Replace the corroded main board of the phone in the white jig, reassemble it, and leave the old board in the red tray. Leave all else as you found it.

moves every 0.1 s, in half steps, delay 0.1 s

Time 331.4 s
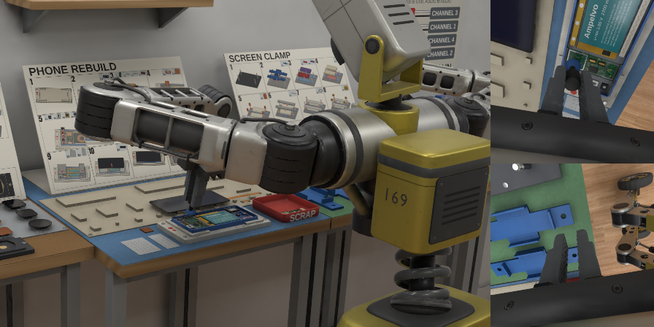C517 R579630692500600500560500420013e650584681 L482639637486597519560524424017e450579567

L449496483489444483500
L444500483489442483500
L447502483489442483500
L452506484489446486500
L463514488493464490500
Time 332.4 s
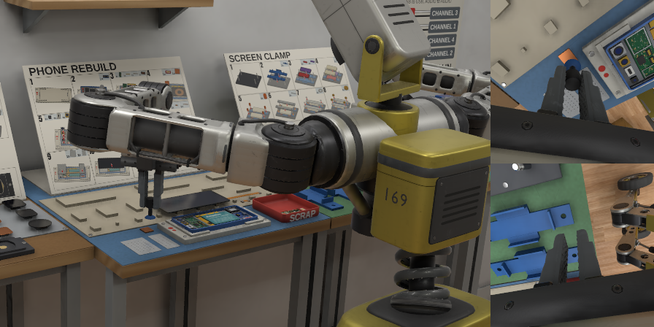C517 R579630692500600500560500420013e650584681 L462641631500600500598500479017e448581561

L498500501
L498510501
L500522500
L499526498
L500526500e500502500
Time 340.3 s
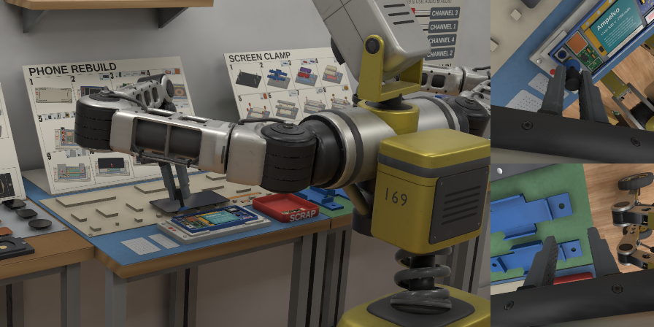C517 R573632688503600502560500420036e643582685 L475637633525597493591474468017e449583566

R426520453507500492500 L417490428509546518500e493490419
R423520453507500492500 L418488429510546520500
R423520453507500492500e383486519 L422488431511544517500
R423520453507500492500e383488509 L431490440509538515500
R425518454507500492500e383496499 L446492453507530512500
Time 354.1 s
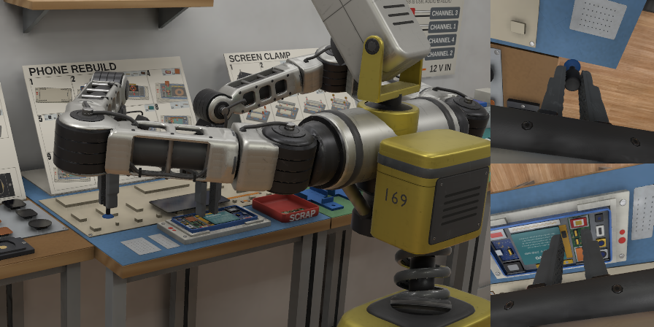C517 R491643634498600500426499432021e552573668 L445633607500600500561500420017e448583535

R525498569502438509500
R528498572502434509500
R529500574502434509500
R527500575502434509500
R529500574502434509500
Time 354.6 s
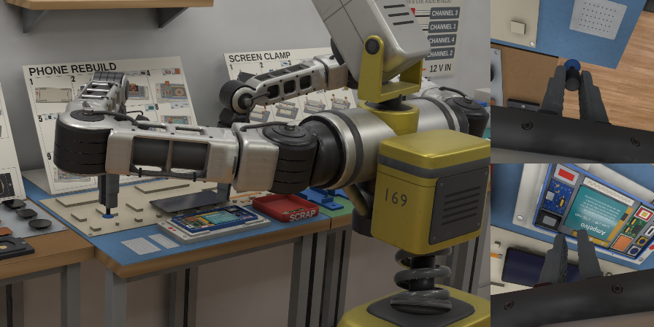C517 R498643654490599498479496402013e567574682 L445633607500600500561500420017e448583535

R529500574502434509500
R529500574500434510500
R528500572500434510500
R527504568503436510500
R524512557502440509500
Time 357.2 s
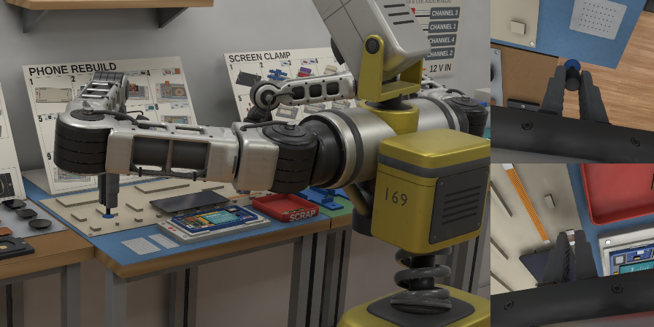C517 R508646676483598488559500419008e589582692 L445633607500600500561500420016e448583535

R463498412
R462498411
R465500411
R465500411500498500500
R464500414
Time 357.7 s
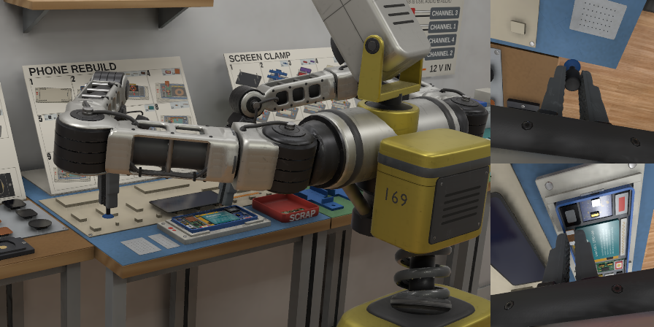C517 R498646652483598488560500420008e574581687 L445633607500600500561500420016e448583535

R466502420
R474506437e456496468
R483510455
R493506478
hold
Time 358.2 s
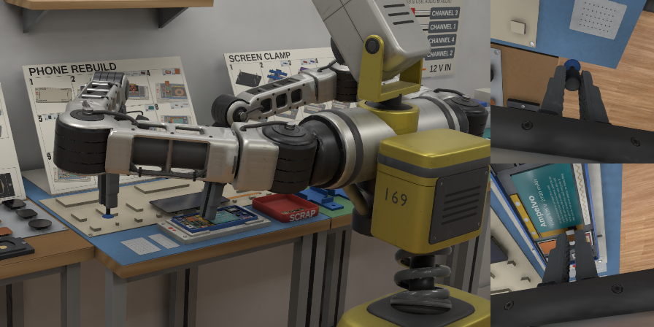C517 R490647634483598488560500420008e561580678 L445633607500600500561500420016e448583535

R500500500
hold
R500502500
R498506501
R498510501
R499512498
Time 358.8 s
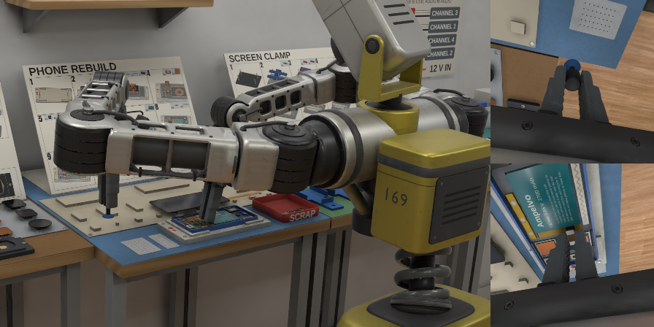C517 R490648634483598488560500420008e560581678 L445633607500600500561500420016e448583535

R500512500
R500516500
R500522500
R500522500
R500520500
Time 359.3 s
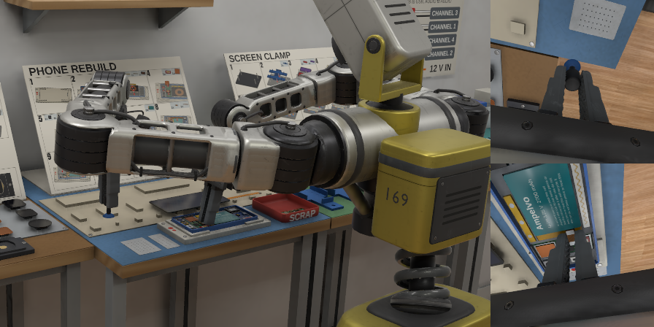C517 R490649634483598488560501420008e560582678 L446632607500600500561500420016e448583535

R500510500
R500502500499500498510
R500500500500500500505
hold
hold
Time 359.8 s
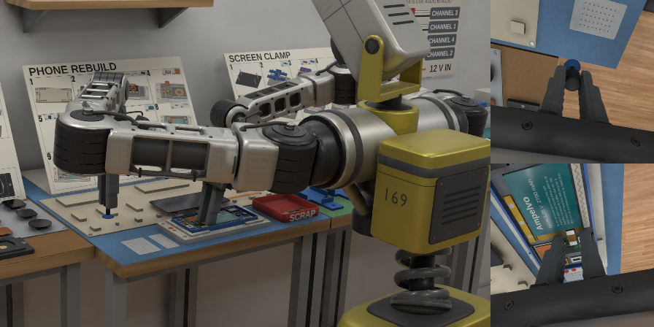C517 R490649634483598488560501420013e560582678 L445633607500600500561500420016e448583535

hold
hold
R500492500
R502482503
R509472521
R518468544
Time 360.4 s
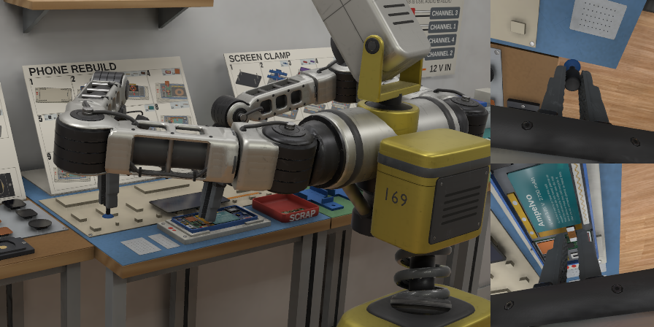C517 R490646635483598488560501420013e560581678 L445633607500600500561500420016e448583535

R529478571
R538492592
R541500600
R541502600
R541500600499500498500
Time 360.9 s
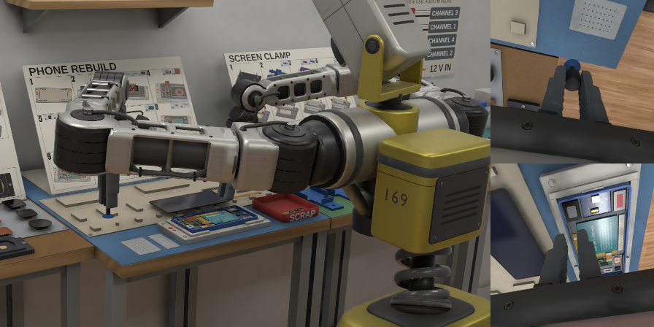C517 R500642658483598488560501420013e575580687 L445633607500600500561500420016e448583535

R541500600
R542502601e556504517
R541502600e550498512
R540504598e543506510
R538510589e536512508
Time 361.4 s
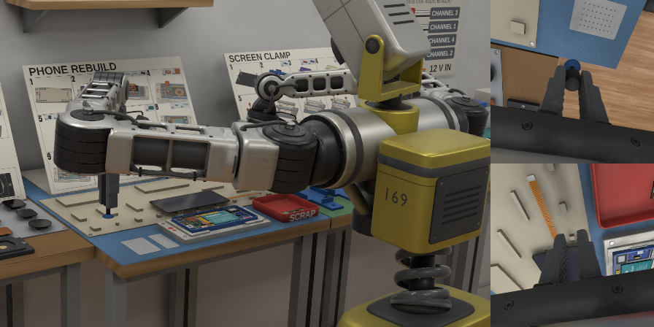C517 R512643685483598487560500420013e591581693 L445633607500600500561500420016e448583535

R527526562
R512538531
R503528510
hold
hold
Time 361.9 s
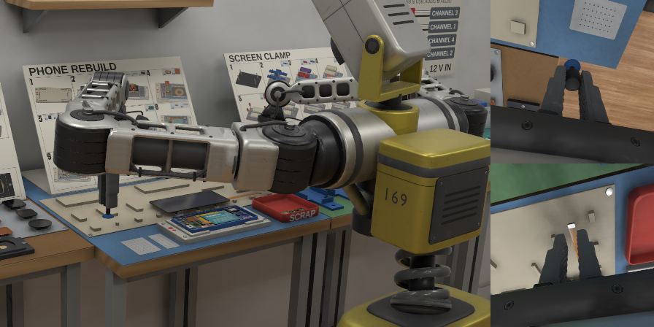C517 R517649697483598487561500420013e597585694 L445633607500600500561500420016e448583535

R500500500
R500502500
R499512498
R499522498
R499520498
R500510500502500499487
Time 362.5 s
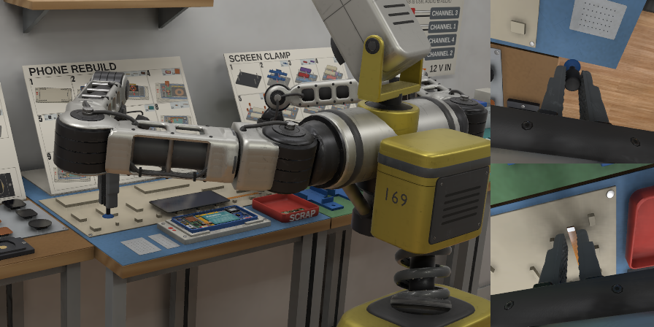C517 R517652697483598487560500420013e596586694 L445633607500600500561500420016e448583535

hold
hold
hold
hold
hold
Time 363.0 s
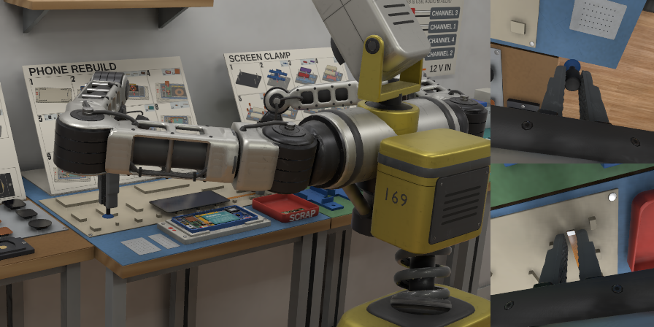C517 R516653697484598488560500420007e596587694 L445633607500600500561500420016e448583535

hold
R500492500
R500482497
R496468485
R492464466
R485476441
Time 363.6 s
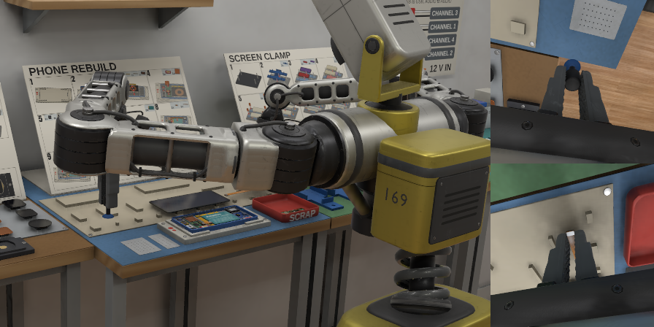C517 R516649695484598488560500420008e596585694 L445633607500600500561500420016e448583535

R479490420
R477498411498498501500
R478500409
R478500409
R477500411e457486487
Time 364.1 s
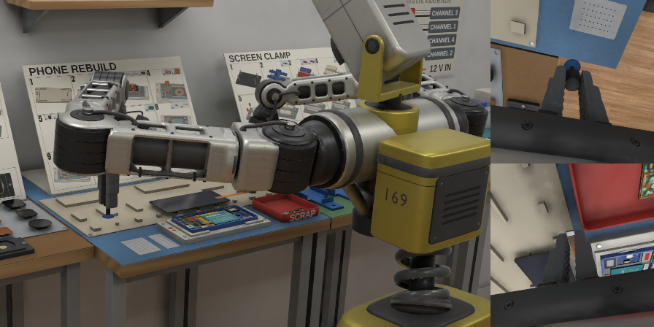C517 R511646674484598488561500421008e591583693 L445633607500600500561500420016e448583535

R479500413
R481502419
R484506437
R489510456
R494508479
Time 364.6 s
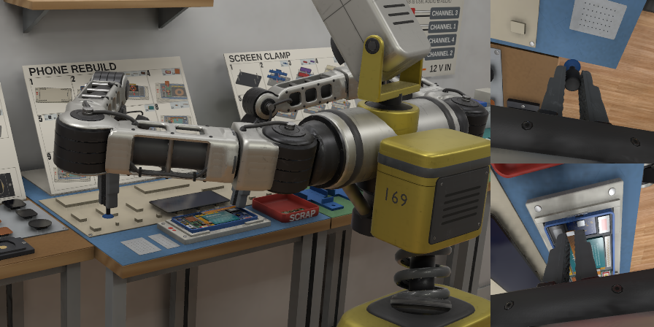C517 R505646652483598488561500421008e579580689 L445633607500600500561500420016e448583535

hold
R500500500
hold
hold
R500506500500502500500
R500510500500504500500
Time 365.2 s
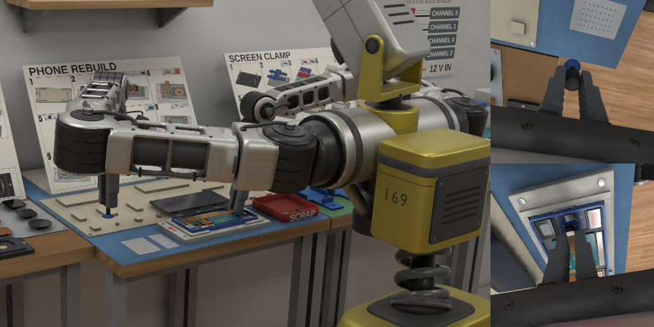C517 R504647649483598487561500421008e577581688 L445633607500600500561500420016e448583535

R500508500
R500504500500502500510
R500502500500500500505
hold
hold
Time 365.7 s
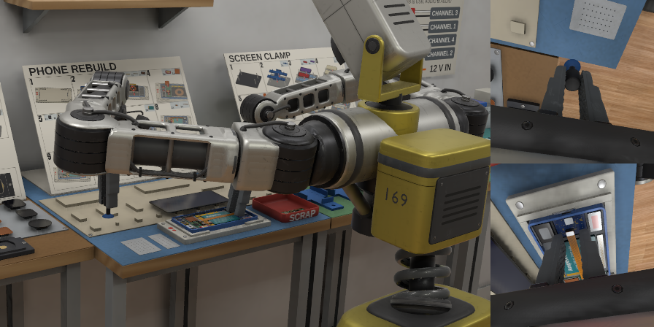C517 R504649649483598488560500420013e577582688 L445633607500600500561500420016e448583535

hold
hold
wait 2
R500492500
R498486497
R482488486
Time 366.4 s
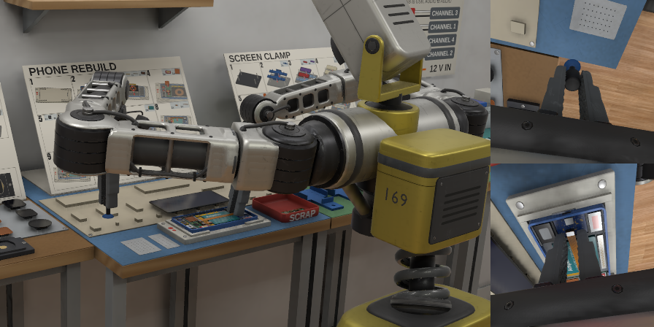C517 R504648649483598488560500420013e577581688 L445633607500600500561500420016e448583535

R464494472502498499487
R457502467
R458508469
R475514481
R492516493
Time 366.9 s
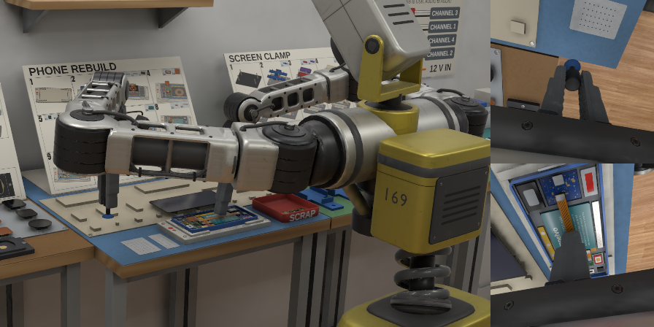C517 R496647642484598488560500420000e567581683 L445633607500600500561500420016e448583535

R500518500
R501524502
R501526502
R501522502
R500506500
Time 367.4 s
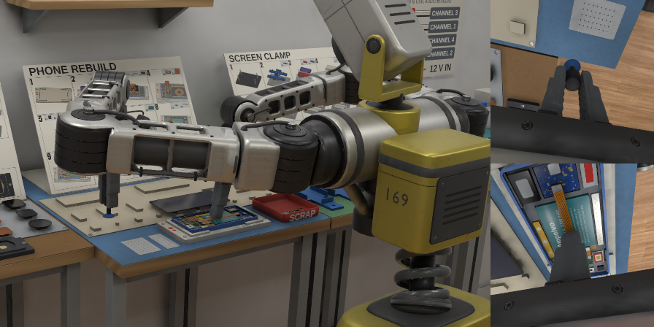C517 R495648642483598488560501420000e566582682 L446632607500600501561501420016e448583535

R500490500
R500488500
hold
hold
hold
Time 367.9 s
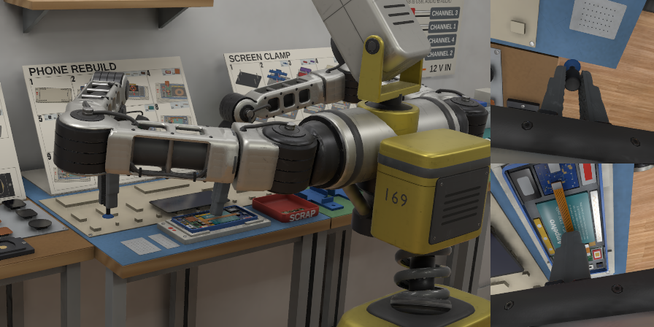C517 R495647642484598488560500420000e566582682 L445633607500600500561500420016e448583535

R508482507500500500514 L521506504
R522466516 L543514510
R548470533502500496500 L564524514
R573482550505500494500 L572536515
R584488557505500494500e577478532 L551544511
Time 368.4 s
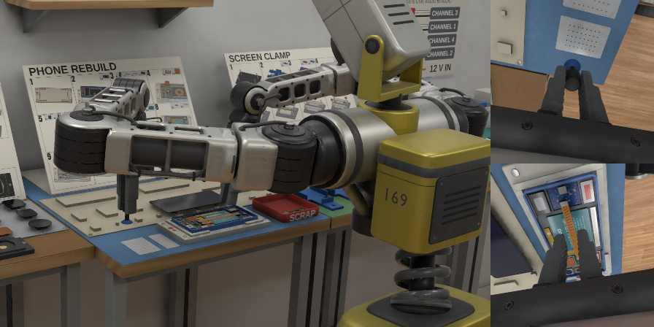C517 R502641647486598489560500420014e572579685 L456637609500600500561500420016e448584537

R586490560505500491500 L525546503
R587490561505500491500 L508530501
R589490560505500491500
R589490560505500491500
R589490560505500491500
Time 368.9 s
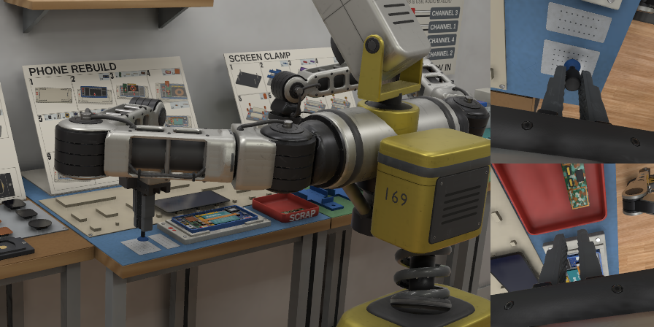C517 R527638664492600495560500420014e595575693 L461644611500600500561500420016e447586540

R587490561505500494500 L497500500500498500500
R586490560505500494500e589498495 L500500500
R575492551504500492500 L500500500500500500500
R556494537504500492500
R531496521
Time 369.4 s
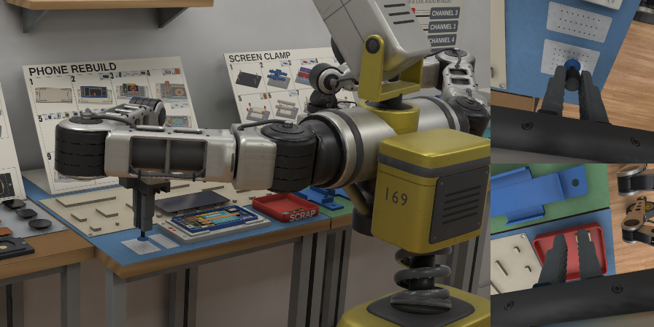C517 R549636679498600499560500420014e620575692 L461644610500600501561500421016e447586539

hold
hold
hold
L500512500
L500522500
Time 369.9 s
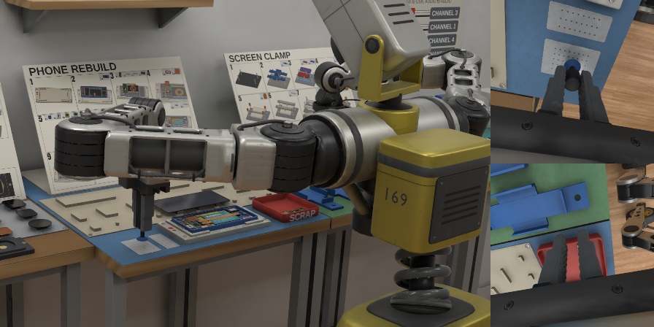C517 R552635680500600500560500420014e623575692 L461645611500600501561500421016e447586539

L500526500
L500520500
L500502500
L500488500
L503464500e501482502
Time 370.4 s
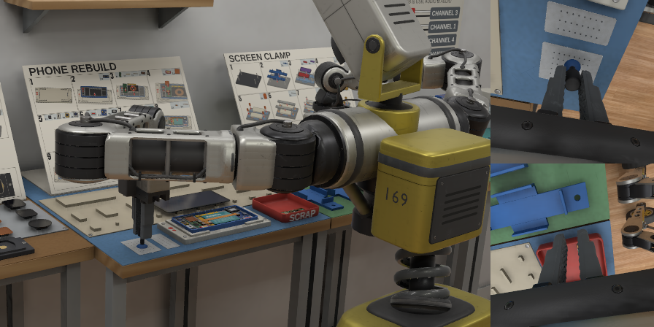C517 R552635680500600500560500420014e623575692 L461648610500600500561500421016e447588540

L509446508e500474510
L529452528
L549468548499500498500
L561486559
L564496564
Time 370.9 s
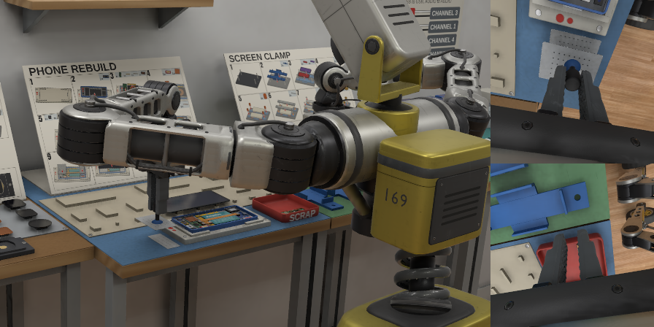C517 R552635680500600500560500420014e623575692 L469637618500600500561500421016e447583547

L563502562
L558506556e513494576
L540518540e511500554
L521526521e506506528
L509518508
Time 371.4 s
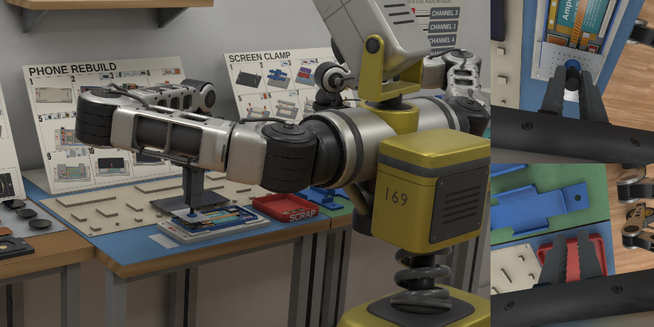C517 R552635680500600500560500420014e623575692 L484640632501600500561499421016e449582568

hold
hold
L500500500
L500502500
L500506500
L500510500
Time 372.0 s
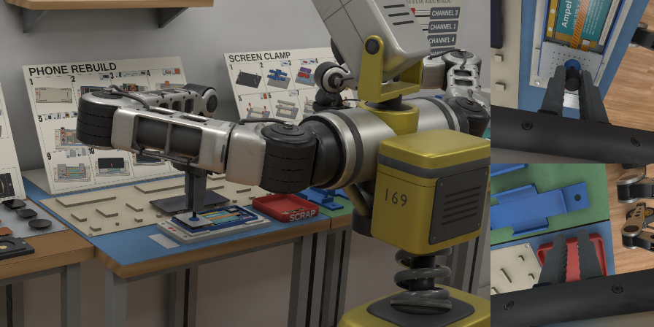C517 R552635680500600500560500420014e623575692 L484642633501600500561500421016e450583569

L500512500
L500514500
L497516502490500493500
L496518505479502483500
L496520505475502481500
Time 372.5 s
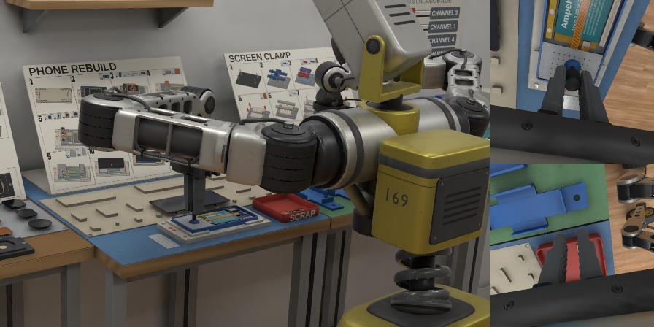C517 R552635680500600500560500420014e623575692 L484643633504600495561493421017e450584570

L496522505475500481500
L497522502485500487500
L498518501
L500504500500500500500
L500490500
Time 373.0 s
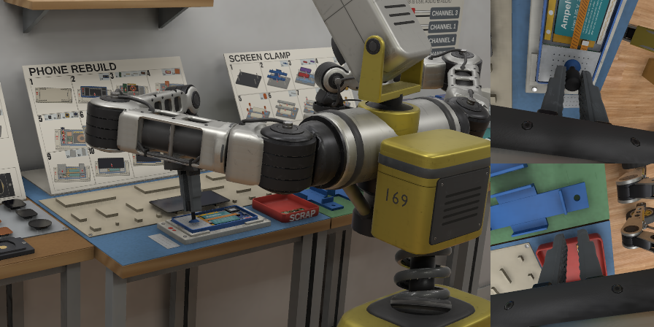C517 R552635680500600500560500420014e623575692 L483643634515597481559476423017e452586576

L500488500
hold
hold
hold
L494486492
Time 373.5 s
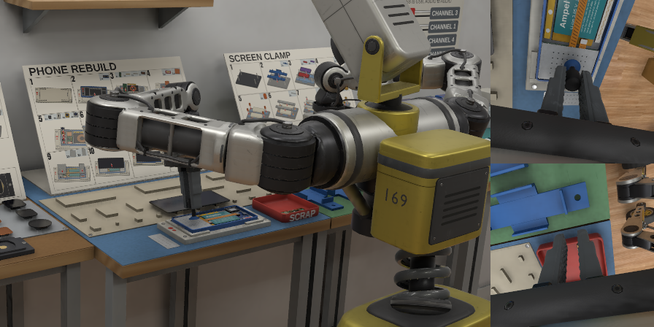C517 R552635680500600500560500420014e623575692 L483641634515597481559476423017e452585576

L487476483502500503500
L472480464513500510500
L459492446521498517500e478484409
L454506440523498517500
L459520446521500517500
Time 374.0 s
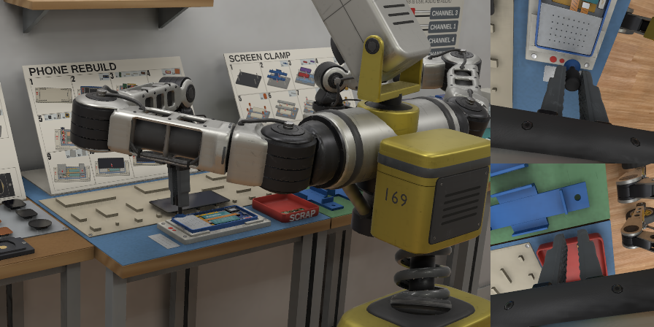C517 R552635680500600500560500420014e623575692 L476638624506600493561490421017e448582564

L474532467512500509500
L489536486
L498524497
hold
R500500500 L500500500501500502500
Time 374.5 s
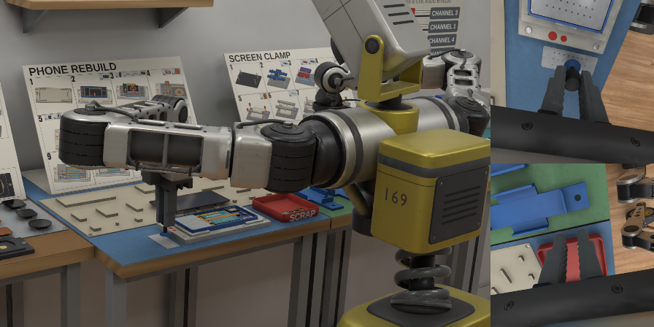C517 R552635680500600500560500420014e623575692 L471645618501600500561500421016e447585550

hold
hold
L500510500
L500520500499500498500
L500526500
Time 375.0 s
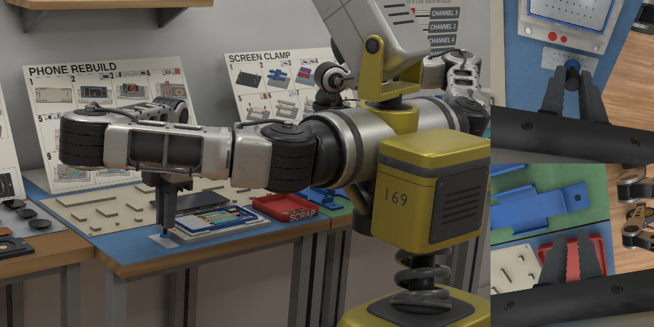C517 R552635680500600500560500420014e623575692 L471646618500600501561500421016e447586550

L500522500
L500502500
L500488500
L505460504
L513440510
